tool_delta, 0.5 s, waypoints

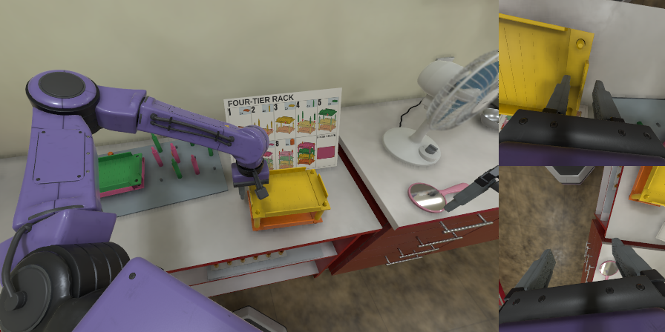R 366 319 132, 0 100 0, -49 0 87, 94. L 3 561 350, 1 100 0, -99 1 -13, 38. Base. Head 27 51. Camera 691, 0 78 63, 100 0 0

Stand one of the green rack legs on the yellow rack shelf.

R500500500 L495506478500500500500 B500500500
